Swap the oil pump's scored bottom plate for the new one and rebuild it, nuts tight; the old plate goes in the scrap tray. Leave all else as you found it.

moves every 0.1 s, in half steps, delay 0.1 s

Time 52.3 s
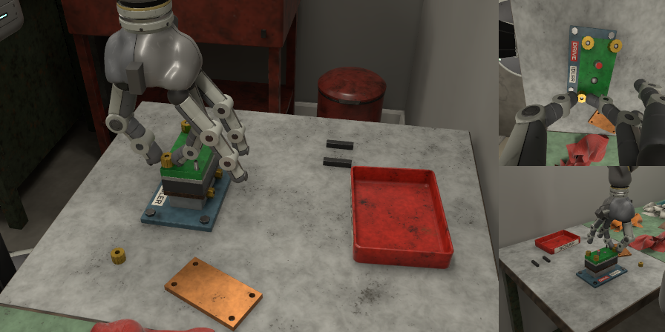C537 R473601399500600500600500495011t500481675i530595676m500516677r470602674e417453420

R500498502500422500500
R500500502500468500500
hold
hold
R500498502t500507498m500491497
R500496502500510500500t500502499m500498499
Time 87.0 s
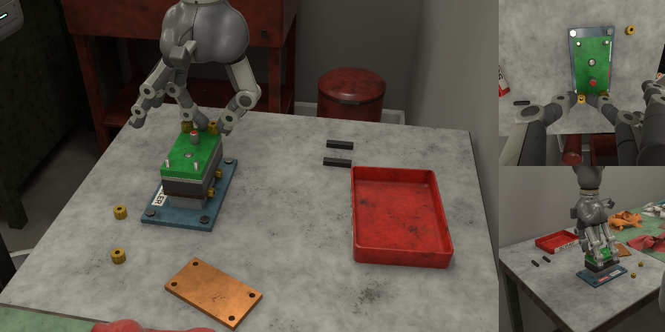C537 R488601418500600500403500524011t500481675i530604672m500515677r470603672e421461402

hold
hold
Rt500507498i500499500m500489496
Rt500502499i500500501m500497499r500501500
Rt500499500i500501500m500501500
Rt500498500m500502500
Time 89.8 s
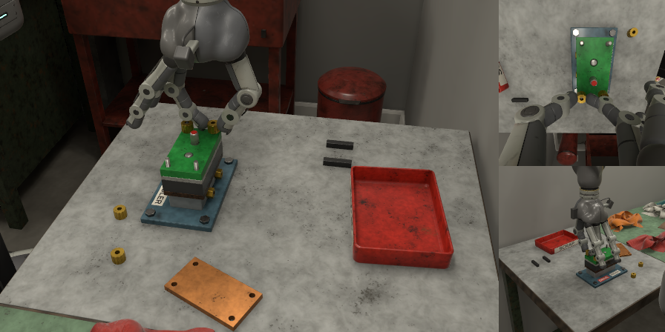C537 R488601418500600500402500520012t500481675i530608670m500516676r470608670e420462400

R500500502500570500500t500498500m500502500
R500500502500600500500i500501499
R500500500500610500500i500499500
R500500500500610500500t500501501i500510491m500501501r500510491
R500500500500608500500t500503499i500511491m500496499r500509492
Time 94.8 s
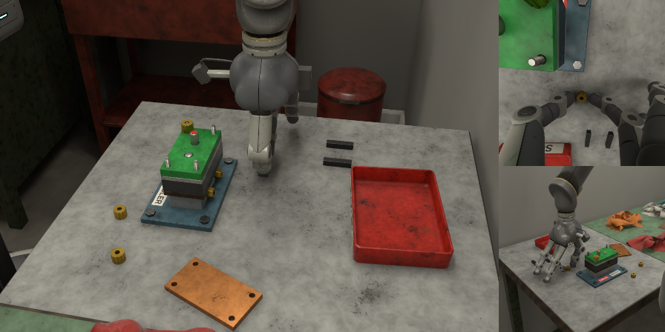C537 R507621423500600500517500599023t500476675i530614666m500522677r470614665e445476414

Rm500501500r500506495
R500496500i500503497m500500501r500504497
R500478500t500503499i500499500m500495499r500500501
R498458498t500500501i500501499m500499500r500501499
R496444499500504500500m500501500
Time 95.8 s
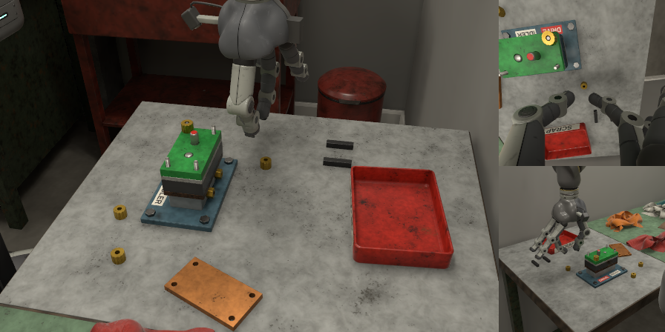C537 R503600423501600500545500589023t500476676i530625657m500522678r470622659e431462418

R450454495500604502500
R448468495500606500500
R450480495500604500500
R450490495500604502500
R449506493500604502500
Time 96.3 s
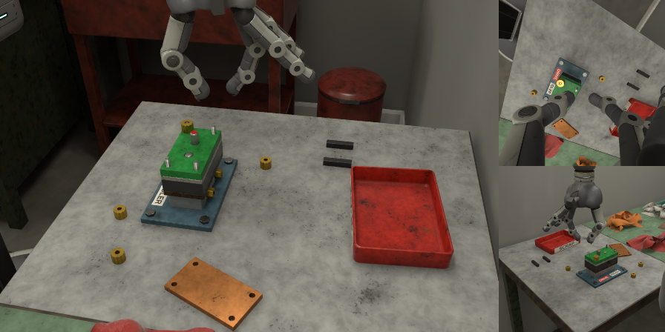C537 R489588421501600500599499511023t500476676i530625657m500522678r470622660e416451428

R454520494500596500500
R467534497500568500500
R481542498500540500500
R494542499500516502500
R498536498
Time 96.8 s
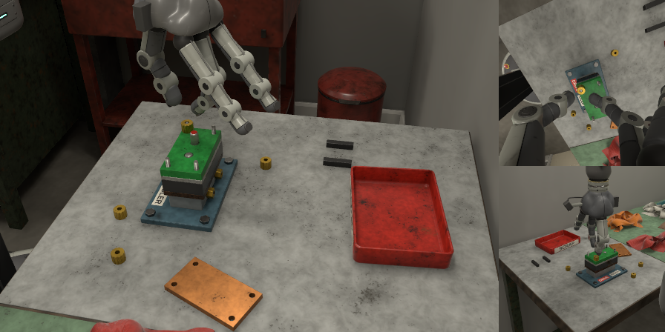C537 R478594420500600500580499440023t500476676i530625657m500522678r470622660e415450431

R500526500500500500500
R500518500
hold
R500502500
hold
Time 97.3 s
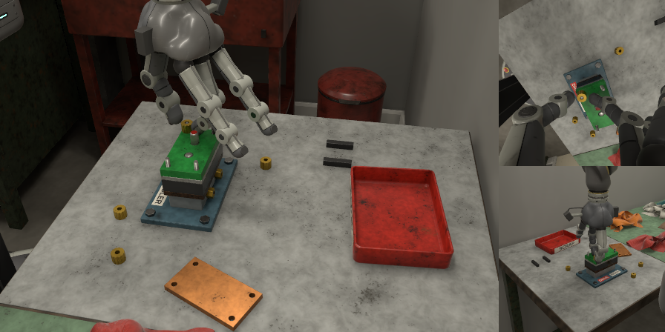C537 R478601420500600500579500439023t500476676i530625657m500522678r470622660e420453431

hold
Rt500506500m500496501r500503497
hold
Rm500495500
Rt500503499i500499501m500495498r500503497
Rt500506497i500495504m500491496r500501499
Rt500510496i500493506m500485494r500497503
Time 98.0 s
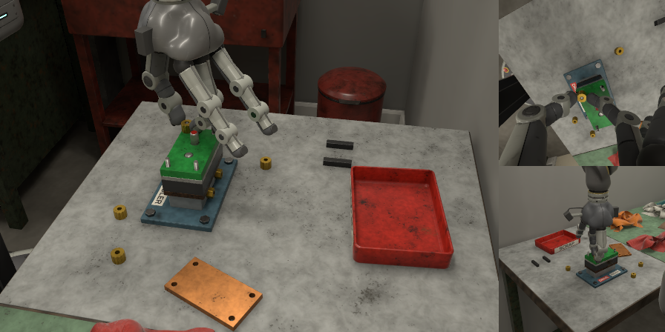C537 R478601420500600500579500439015t500480676i530625657m500518678r470621660e420453431

R500500500500488500500t500511496i500493506m500484494r500494505
R500500500500448500500t500511496i500492506m500484494r500492506
R500500500500408500500t500511496i500492506r500492506
R500500500500392500500i500492506r500494504
R500500500500392500500i500492505r500496503
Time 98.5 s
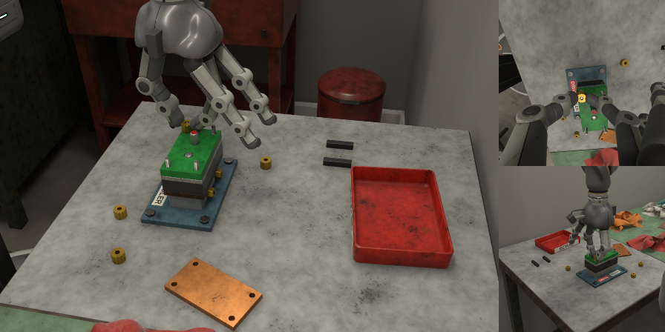C537 R478601420500600500596500473011t500482675i530614666m500516677r470612667e419453428

R500500500500392500500i500492505r500497502
R500500500500390500500i500493504r500497502
R500500500500390500500i500493504r500499500
R500500500500392500500r500499500
R500500500500392500500i500496502r500498501
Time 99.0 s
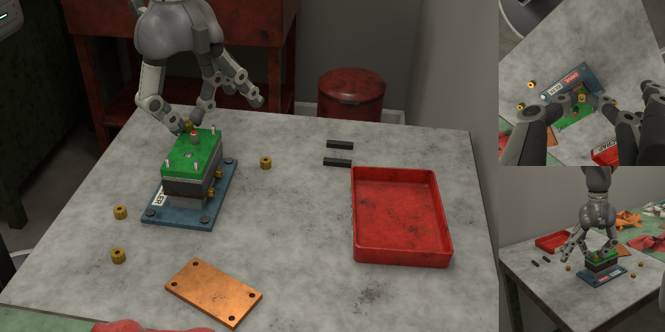C537 R478601420500600500570500571011t500482675i530603673m500516677r470607671e418453420

R500500500500402500500t500508497m500489496r500497502
R500498500500442500500t500502499i500501499m500497499r500500501
R500498500500494500500t500499500i500502499m500501500r500501499
R500496500500550500500t500498500m500502500
R500494500500592500500t500497500m500503500
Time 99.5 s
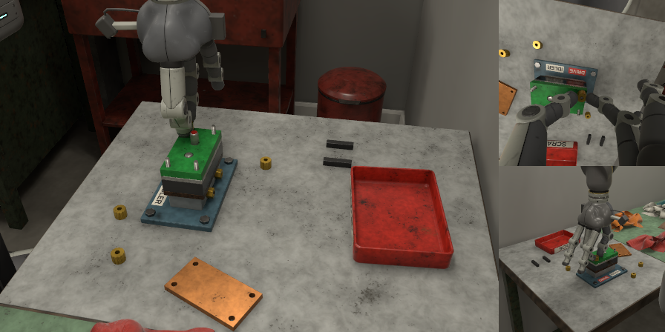C537 R478601420500600500513500599013t500481676i530600674m500517678r470606672e417454415

R500496500500608500500t500497500
R502500500500610500500t500497500i500505497m500502500r500504498
R502504500502610500500i500514491m500502500r500511493
R500506500502610500500i500516489r500513490
R498504500500610500500t500499500i500515489
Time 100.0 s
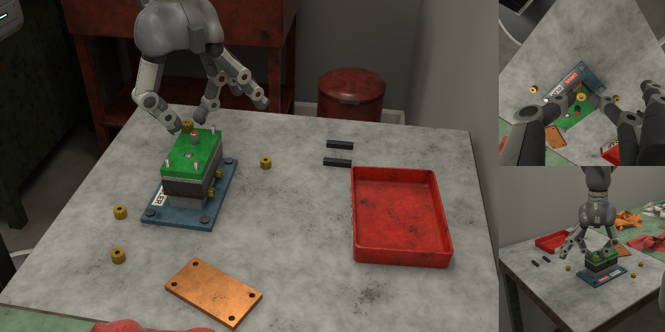C537 R478601420500600500590500544020t500477676i530606671m500521678r470611668e418453423

R500500500500608500500t500505500i500512490m500495500r500508493
R500500500500608500500t500505500m500495500
R500500498500598500500r500508493
R500500500500558500500t500502499i500501500m500496498r500504496
R500500500500506500500t500506497i500497503m500490496r500499500
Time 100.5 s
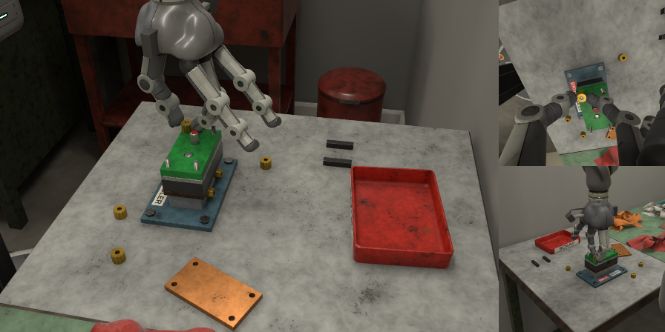C537 R478601420500600500583500445015t500480676i530624657m500518678r470621660e420453430

R500500500500450500500t500510496i500493506m500484493r500496504
R500500500500408500500t500510496i500493506r500494505
R500500500500390500500t500511496i500492506m500485494r500494504
R500500500500390500500i500492506r500494504
R500500500500392500500i500492506r500495504
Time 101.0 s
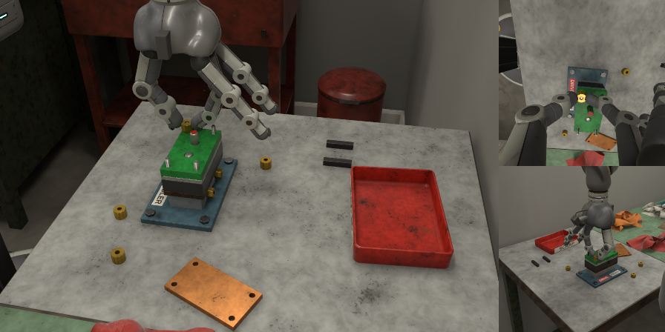C537 R478601420500600500600500494011t500481675i530617663m500516677r470614666e419453426

R500500500500390500500i500492505r500493504
R500500500500390500500i500492505
R500500500500392500500i500492505
R500500500500392500500i500492505r500495503
R500500500500402500500t500507498i500496502m500489496r500496502
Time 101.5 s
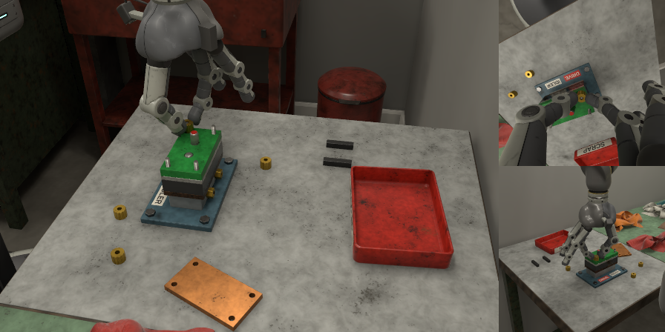C537 R478601420500600500554500584011t500481675i530605672m500516677r470604672e418454418

R500498500500444500500t500502499i500502499m500497499r500499500
R500498500500494500500t500499500i500505497m500501500r500503498
R500496500500550500500t500498500m500502500
R500494500500592500500t500497500m500502500
R500496500500608500500
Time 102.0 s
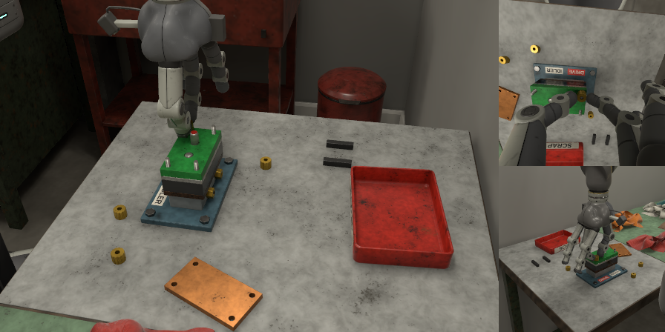C537 R478600420500600500536500593016t500479675i530605672m500518678r470604672e417454418

R500498500500610500500i500503498m500501500r500503498
R500502500500610500500t500499500i500511493m500502500r500511493
R500506500500610500500t500499500i500514490m500502500r500515490
R500506500500608500500t500498500i500512490m500502500r500514490
R500502500500608500500t500504500i500510492m500496500r500511491
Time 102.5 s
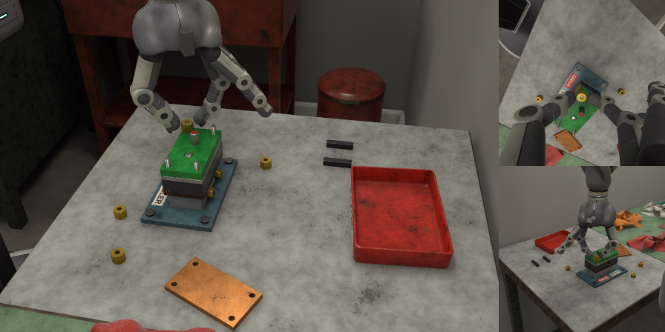C537 R478601420500600500597500523020t500477675i530615665m500520678r470614666e419453424

R500500500500608498500
R500500500500598498500
R500500500500556500500t500500499m500499500r500501499
R500500500500506500500t500504498i500497503m500492497r500496504
R500500498500450500500t500508497i500493506m500486494r500493506
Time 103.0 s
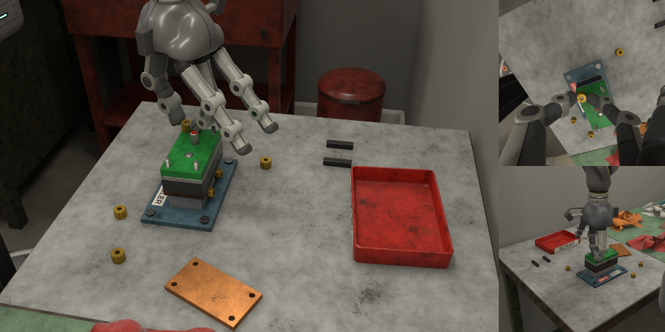C537 R478601420500600500580500439015t500480676i530625657m500518678r470624657e420453431

R498500500500408500500t500509497i500492506m500485494r500493506
R498500500500392500500t500510497i500492506m500485494r500492506
R500498500500390500500i500492506r500492506
R500498500500390500500t500510497i500492505r500492506
R500500500500390500500i500492505r500492505
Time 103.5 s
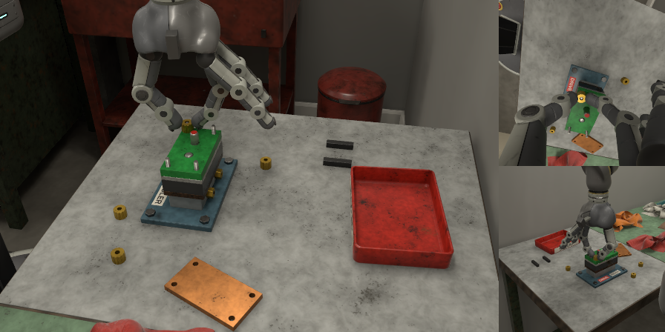C537 R478601420500600500597500525011t500481675i530613666m500516677r470613667e418453423

R500500500498392500500i500492505r500492505
R500500500500392500500i500492505
R500500500500392500500i500492505r500494503
R500500500500402500500t500507497i500496502m500489496r500497502
R500498500500442500500t500502499i500502499m500497499r500501499
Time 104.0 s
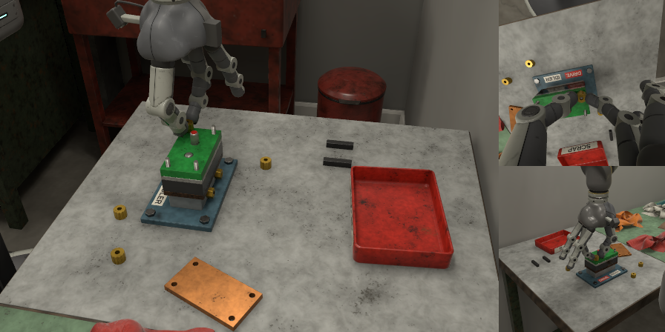C537 R478601420500600500535500594011t500481675i530602673m500516677r470603672e417454417

R502498500500492500500t500499500i500505497m500501500r500504498
R502496500500550500500t500498500i500505497m500502500r500503498
R502494500500594500500t500497500m500502500
R500496500500608500500
R498500500500610500500i500503498m500502500r500503498
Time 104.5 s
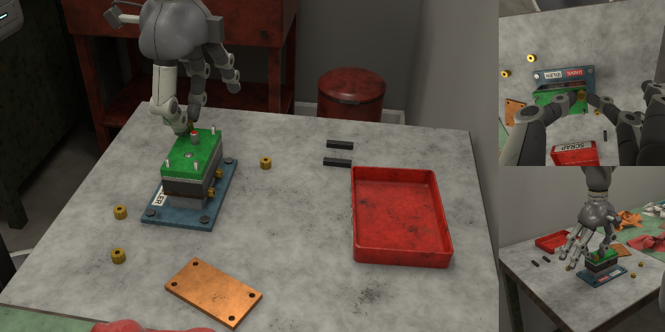C537 R478600420500600500546500589016t500479675i530605671m500518678r470605671e417454418

R500504500500610500500t500498500i500511493m500502500r500511493
R500506500500610500500i500514490m500502500r500514490
R500504500500608500500i500513490m500502500r500513490
R500500500500608500500t500504500i500510492m500496500r500510492
R500500498500608498500
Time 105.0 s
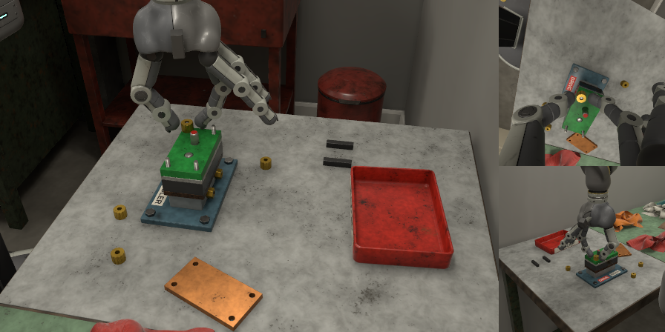C537 R478601420500600500600500502021t500476675i530618662m500521678r470618662e419453426

R500500498500598498500
R500500500500556500500t500501500m500499500
R500500500500516500500t500504498i500498502m500493497r500498502
R500500500t500509497i500494505m500487495r500494505
Rt500510496i500492507m500484494r500491508
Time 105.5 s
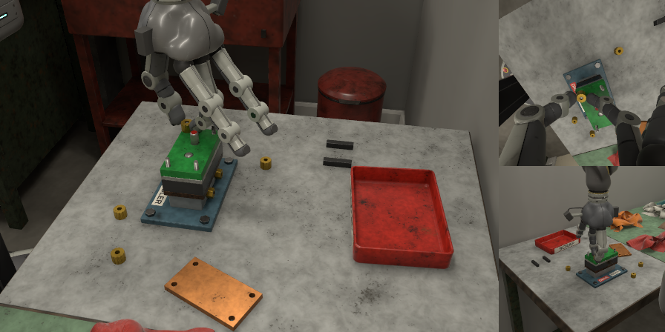C537 R478601420500600500579500438015t500479676i530624657m500517678r470624657e420453431

Rt500511496i500492506r500492507
Ri500492506r500492506
R500500500500490500500i500492506m500485494r500492506
R500500500500448500500i500492505
R500500500500408500500i500492505
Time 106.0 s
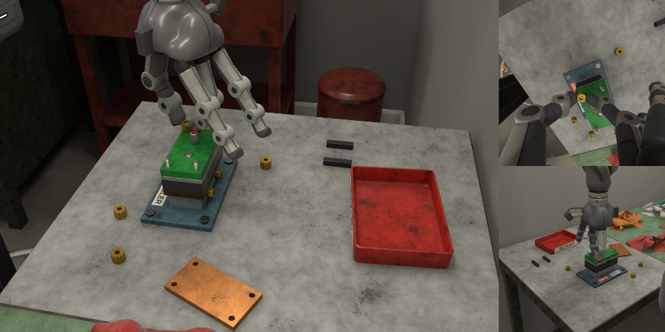C537 R478601420500600500584500446012t500480675i530611668m500516677r470609670e419453429

R500500500500394500500
R500500500500390500500i500494504r500499500
R500500500500390502500
R500500500500392500500
R500500500500392500500i500500499r500495503
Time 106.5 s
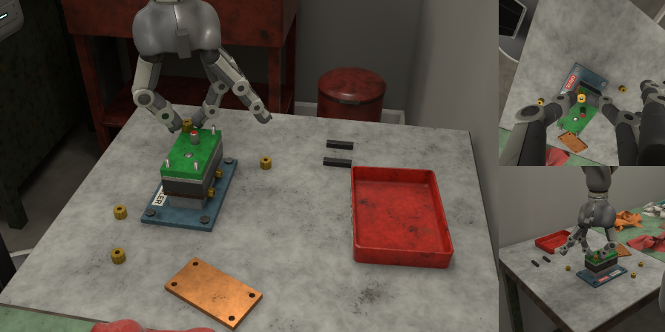C537 R478601420500600500593500536012t500480675i530602673m500516677r470607671e419453423

R500500500500390500500r500493504
R500500500500390500500i500500499
R500500500500402500500t500507498i500498501m500489496r500498501
R500500500500444500500t500502499i500499501m500497499r500503499
R500498500500494500500t500499500m500501500r500504498
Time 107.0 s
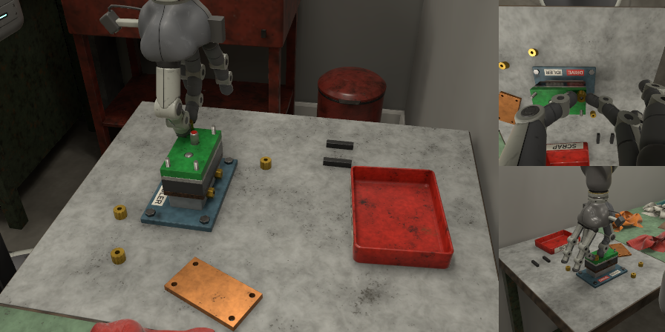C537 R478601420500600500513500599013t500480675i530600674m500516677r470601674e417454415

R500496500500550500500t500498500m500502500
R500494500500592500500t500497500m500502500
R500496500500608500500
R500500500500610500500t500499500i500508495m500502500r500507495
R500504500500610500500t500499500i500515490m500502500r500511492
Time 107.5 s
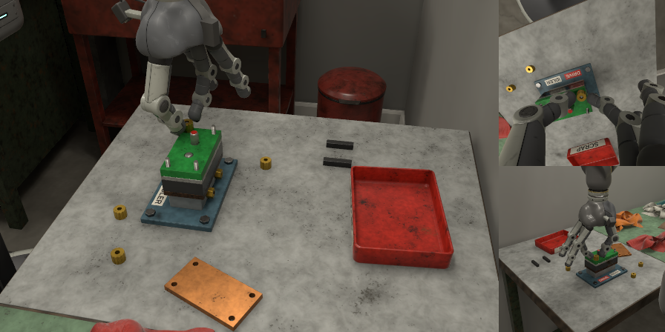C537 R478600420500600500564500577018t500477675i530601674m500519678r470605672e417453419

R500506500500610500500i500516489m500502500r500513491
R500504500500610500500i500515489m500502500r500512490
R500500500500608500500t500504500i500512491m500496500r500510492
R500500498500608500500
R500500498500598500500
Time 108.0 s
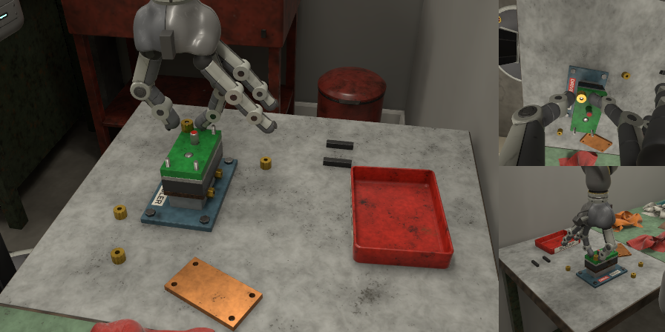C537 R478601420500600500598500481020t500477675i530622660m500521678r470620661e419453427

R500500500500558500500t500501500r500502498
R500500500500506500500t500505498i500497502m500492497r500498501
R500500500500448500500t500509496i500493506m500486494r500494505
R500500500500408500500t500510496i500493506m500484493r500492506
R500500500500392500500t500510497i500492506r500492506
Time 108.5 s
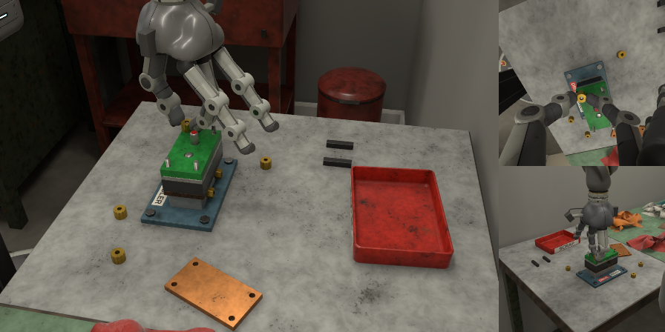C537 R478601420500600500593500463012t500481675i530621660m500516677r470620661e419453428

R500498500500390500500t500510497i500492506m500485494r500492506
R500498500500390500500i500492506r500492505
R500500500500390500500i500492505r500492505
R500500500500392500500i500492505r500492505
R500500500500392500500i500492505r500492505
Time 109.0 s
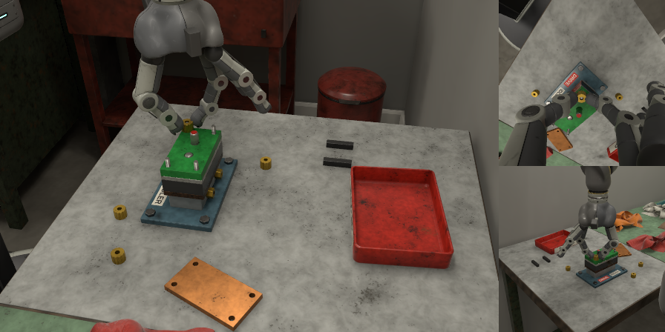C537 R478601420500600500584500555011t500481675i530610669m500516677r470609668e418453422

R500500500500392500500i500492505r500492505
R500498500500402500500t500507497i500496502m500489496r500496502
R500498500500442500500t500502499i500502499m500497499r500502499
R500498500500494500500t500499500i500505497m500501500r500505497
R500496500500550500500t500498500m500502500
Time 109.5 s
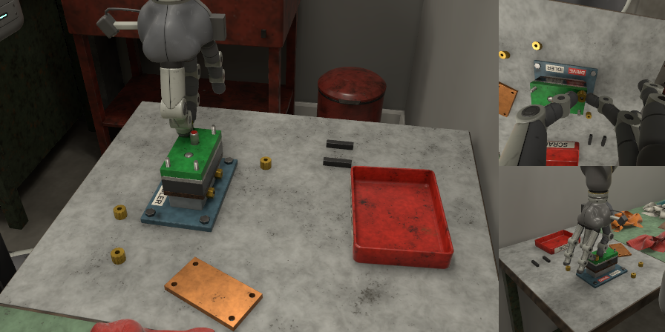C537 R478601420500600499511501599013t500481675i530603673m500517677r470602673e417454415

R500494500500592500500t500497500m500502500
R500494500502608500500
R500498500502610500500
R500504500500610500500t500499500i500509494m500502500r500509494
R500508500500610500500t500499500i500514490r500514491
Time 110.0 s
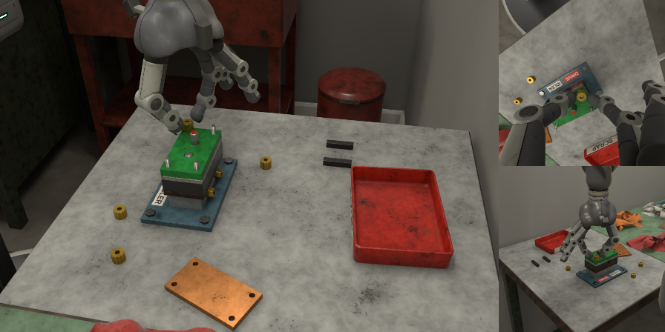C537 R478600420500600500579500562018t500478675i530605671m500519678r470605671e417453421

R500506500500610500500t500498500i500514490m500502500r500513491
R500502498500608500500t500504501i500512490m500496501r500512491
R500498500500608500500i500507494
R500498500500598500500t500504500m500496500
R500500500500556500500t500501499i500501499m500497498r500501499
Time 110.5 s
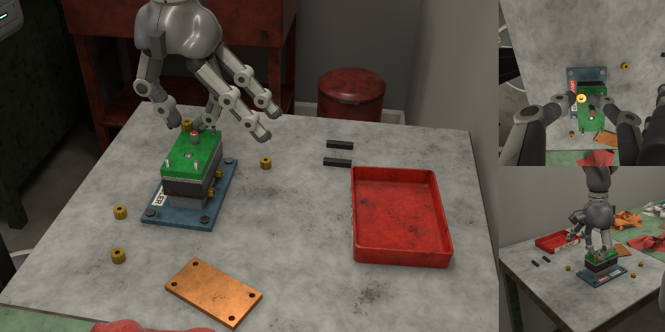C537 R478601420500600500592500461016t500479676i530623658m500518679r470623658e419453429

R500500500500506500500t500505497i500495504m500491496r500497502
R500500500500450500500t500509496i500493506m500486494r500493506
R500500500500408500500t500510496i500492506m500485494r500492506
R500500500500392500500t500511496i500492506m500484494r500492506
R500498500500390500500i500492506r500492506
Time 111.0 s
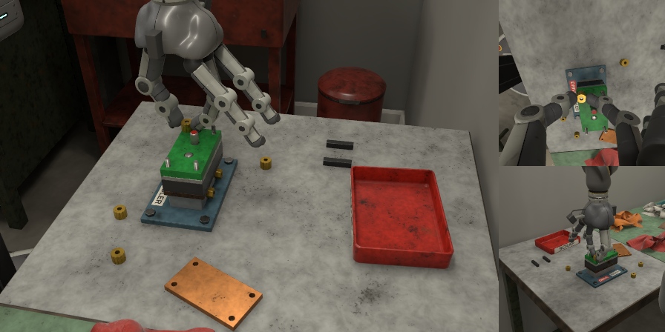C537 R478601420500600500596500472013t500480675i530618662m500516677r470618662e419453428

R500498500500390500500i500492505r500492505
R500500500500390500500i500492505r500492505e494502464
R500500500500390500500i500492505r500492505
R500498500500392500500i500492505r500492505
R500498500500392500500i500492505r500492505
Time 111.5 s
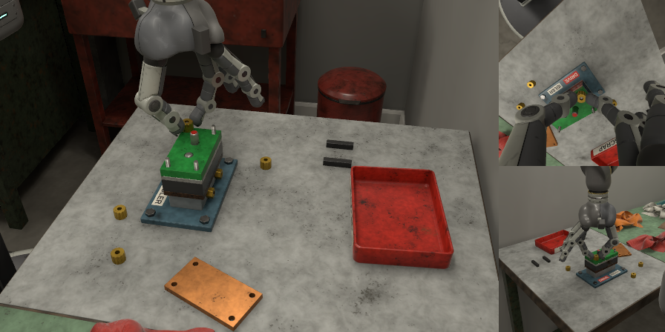C537 R478601420500600500570500571012t500480675i530606670m500516677r470606670e418454419

R500500500500402500500t500507498i500496502m500489496r500496502
R500498500500444500500t500502499i500502499m500497499r500502499
R500496500500494500500t500499500i500505497m500501500r500505497
R500496500500550500500t500498500i500505497m500502500r500505497
R500494500500592500500t500497500m500503500
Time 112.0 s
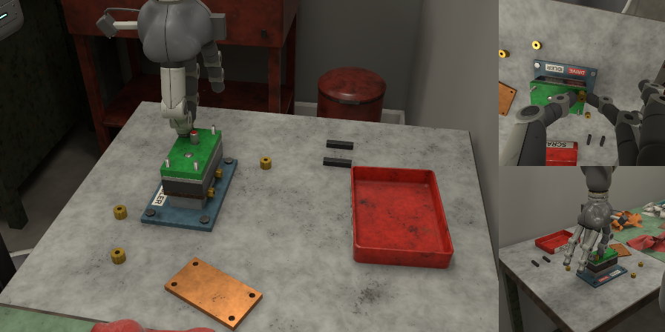C537 R478601420500600500513500599014t500479675i530602673m500517678r470602673e417454414

R500496500500608500500
R500500500500610500500t500499500i500505497m500502500r500505497
R500504500500610500500t500499500i500512492m500502500r500512492
R500506498500610500500i500514490m500502500r500514490
R500504498500610500500i500513490r500513491
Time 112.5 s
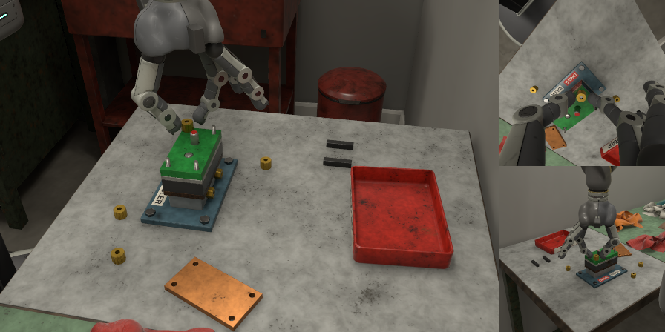C537 R478601420500600500590500543020t500477676i530610668m500520678r470610668e418453422

R500500500500608500500t500504500i500510492m500495500r500510492
R500500500500608500500m500495500
R500500500500598500500t500504500
R500500500500558500500t500502500i500501500m500497499r500500499
Rt500506498i500495504m500491496r500495504
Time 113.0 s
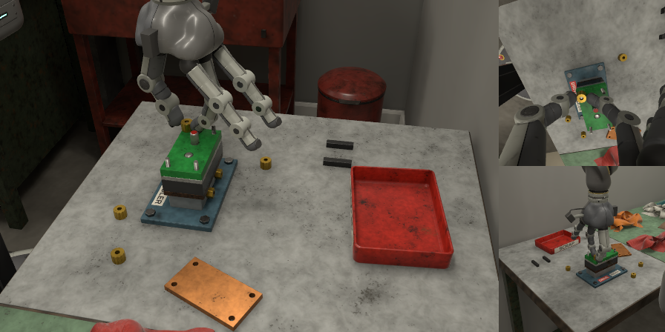C537 R478601420500600500583500445015t500479676i530624657m500518678r470624657e420453429

Rt500510496i500493506m500484493r500493506
Rt500511495i500490508m500484493r500492506
Rt500511496i500494505m500484494r500492506
Ri500496503r500492506
R500498500500490500500i500498501r500492505
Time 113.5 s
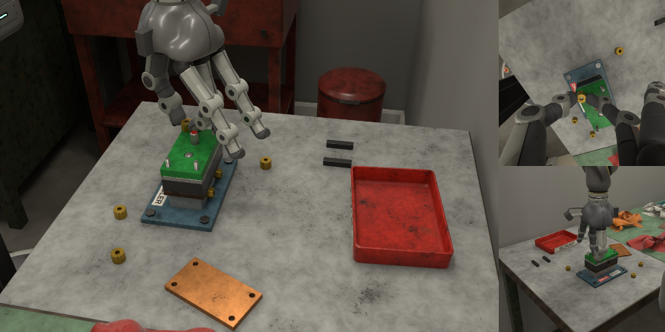C537 R478601420500600500579500439012t500481675i530611668m500516677r470614665e420453430

R500498500500448500500i500498501r500492505
R500500500500408500500i500497502r500492505
R500500500500392500500i500495503r500492505
R500500500500390500500r500492504
R500500500500392500500r500492504
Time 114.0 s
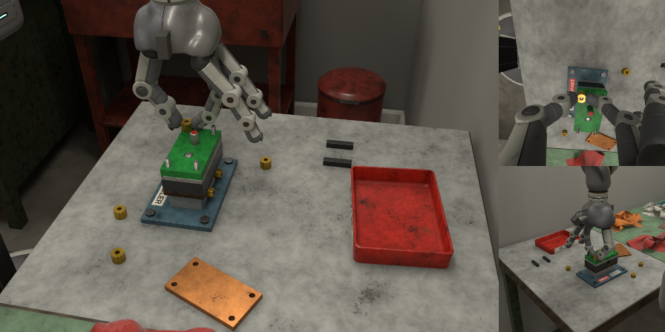C537 R478601420500600500600500494011t500481675i530607671m500516677r470603672e419453426

R500498500500392500500i500497501r500494503
R500500500500390500500
R500500500500390500500i500496502
R500500500500392500500i500495502
R500500500500402500500t500507497i500496502m500489496
